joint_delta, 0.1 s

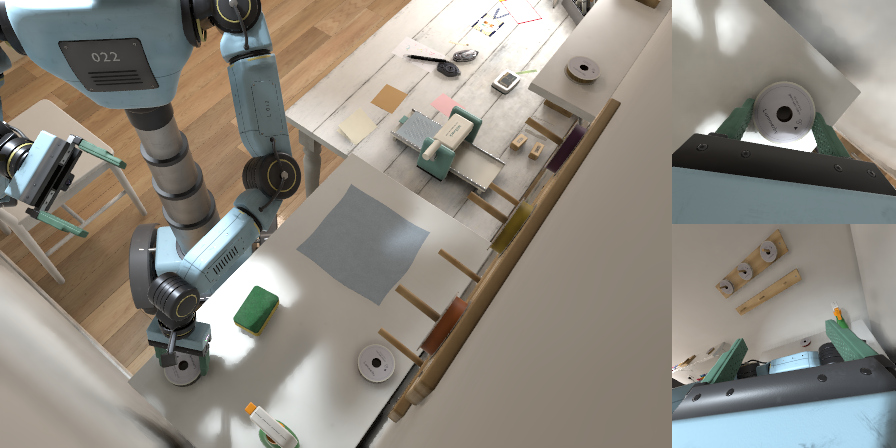R joints 30 15 -25 136 -134 63 21, 403 13 1308, 52 85 -7, 80 -51 -32, 110. L joints 49 12 -61 66 -144 69 28, 575 64 919, 36 -11 -93, -32 -95 -1, 78. Torso joints 441. Camera 851 300 1965, -48 10 -87, 12 99 5

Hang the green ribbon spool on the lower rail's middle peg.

R502499500500499502502500 L507538488557520484479497 T499
